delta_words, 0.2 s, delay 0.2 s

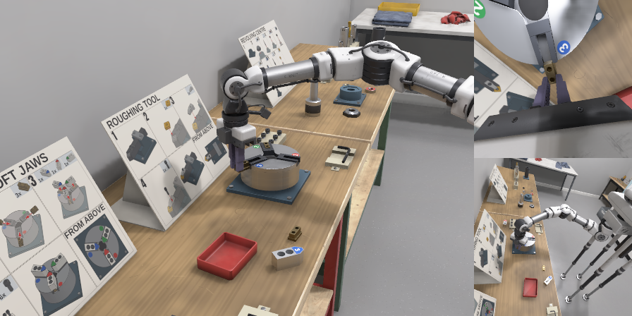R -5 594 1191, 2 100 1, 60 0 -80, 13. Base. Camera 688, 0 43 90, 100 1 0

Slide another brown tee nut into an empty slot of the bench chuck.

R right 4 away 2 tipaway 0 close 13 B500500500
